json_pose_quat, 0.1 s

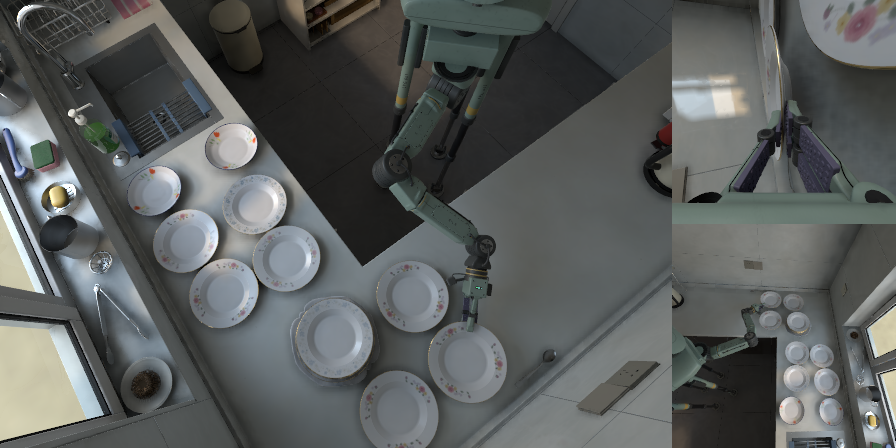R 942 187 853, 96 4 -28, -28 -1 -96, 4. Base. Camera 1091 -139 2053, -31 -11 -95, -21 98 -5
{"arm": {"position": [0.942, 0.187, 0.853], "rotation": [0.435, -0.577, 0.553, -0.416], "gripper": 0.004}, "base": [0.000, 0.000, 0.000]}

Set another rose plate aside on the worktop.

{"arm": {"position": [0.942, 0.187, 0.852], "rotation": [0.438, -0.573, 0.551, -0.419], "gripper": 0.000}}
